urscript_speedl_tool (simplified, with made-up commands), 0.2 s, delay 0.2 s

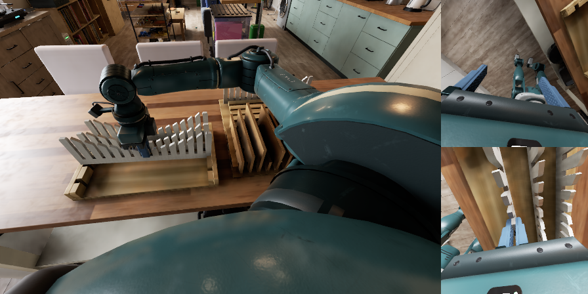R -215 387 321, -6 100 -1, -12 0 99, 7. L -376 172 -50, 0 100 0, 70 0 72, 110. Base. Head -46 49. Camera 466, 0 75 66, 100 0 0

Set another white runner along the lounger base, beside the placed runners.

right: speedl(in_tool([0.005, -0.002, 0.040, -0.04, -0.09, 0.03]), a=5)
right: rq_move(255)
left: speedl(in_tool([0.000, 0.000, 0.000, 0.00, 0.00, 0.00]), a=5)
left: rq_move(0)
set_base([0.000, 0.000, 0.00])
set_head([0.00, 0.00])
